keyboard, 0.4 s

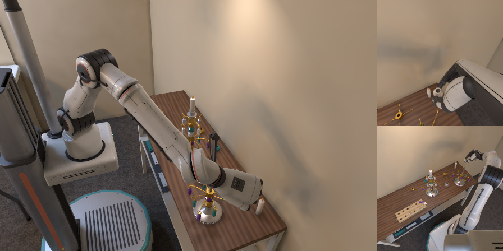R 222 708 580, 24 83 51, 91 -1 -41, 14, tips 21 41 176, 22 89 178, 10 64 89, -14 60 80, -31 59 72. Base. Camera 945, 2 60 80, 100 -3 0

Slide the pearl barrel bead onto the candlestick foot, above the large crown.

> a69 r45 w11 x14
